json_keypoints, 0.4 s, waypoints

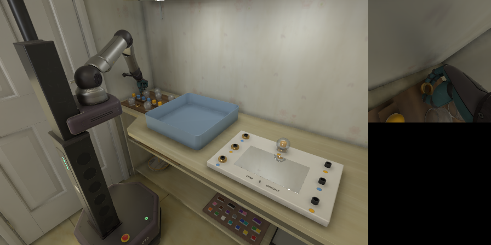R 623 390 38, 0 0 -100, 84 55 0, 29, tips 15 24 124, 24 67 126, 6 68 126, -9 40 59, -21 40 54. Base. Camera -314 -907 606, 64 58 -49, 65 -76 -5
{"arm": {"points": [622.2, 390.6, 157.8, 602.2, 377.1, 37.7, 643.0, 403.7, 37.9], "thumb": [15.3, 23.7, 124.4], "index": [23.9, 66.9, 125.6], "middle": [5.8, 67.8, 125.6], "ring": [-9.3, 39.8, 59.4], "little": [-20.6, 40.3, 54.0]}, "base": [0.0, 0.0, 0.000]}

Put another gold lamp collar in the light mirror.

{"arm": {"points": [619.9, 362.6, 257.8, 605.5, 354.9, 137.8, 635.1, 369.5, 137.8], "thumb": [17.0, 39.9, 120.5], "index": [22.7, 59.1, 123.6], "middle": [5.6, 58.6, 122.6], "ring": [-9.9, 39.8, 58.2], "little": [-20.7, 40.2, 52.2]}, "base": [0.0, -0.1, 0.000]}
